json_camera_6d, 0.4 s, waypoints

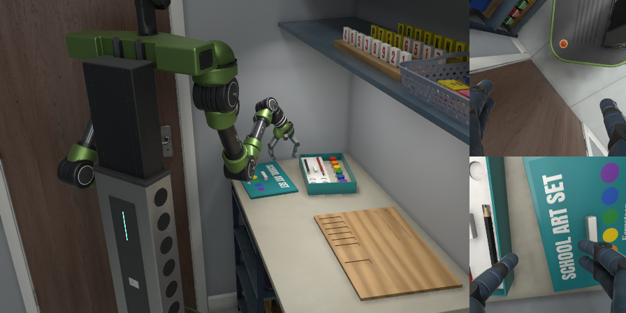R 214 -7 2182, 4 91 41, -99 9 -10, 74, tips 0 -46 145, 12 45 147, -12 46 147. L -370 265 2114, 16 82 55, -55 54 -64, 126, tips 0 75 145, 12 -74 147, -12 -74 147. Base. Camera 1857, -4 -91 -41
{"right": {"position": [0.214, -0.007, 2.182], "rotation": [0.130, 0.406, -0.904, -0.991, 0.094, -0.100], "gripper": 0.074, "thumb": [0.000, -0.046, 0.145], "index": [0.012, 0.045, 0.147], "middle": [-0.012, 0.046, 0.147]}, "left": {"position": [-0.370, 0.265, 2.114], "rotation": [0.822, 0.200, -0.534, -0.547, 0.542, -0.638], "gripper": 0.126, "thumb": [0.000, 0.075, 0.145], "index": [0.012, -0.074, 0.147], "middle": [-0.012, -0.074, 0.147]}, "base": [0.000, 0.000, 0.000]}

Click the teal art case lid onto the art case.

{"right": {"position": [0.125, 0.031, 2.179], "rotation": [0.232, 0.389, -0.892, -0.972, 0.130, -0.196], "gripper": 0.040, "thumb": [0.000, -0.027, 0.145], "index": [0.012, 0.026, 0.147], "middle": [-0.012, 0.028, 0.147]}, "left": {"position": [-0.370, 0.265, 2.114], "rotation": [0.822, 0.200, -0.534, -0.547, 0.541, -0.639], "gripper": 0.126, "thumb": [0.000, 0.075, 0.145], "index": [0.012, -0.074, 0.147], "middle": [-0.012, -0.074, 0.147]}, "base": [0.000, 0.000, 0.000]}
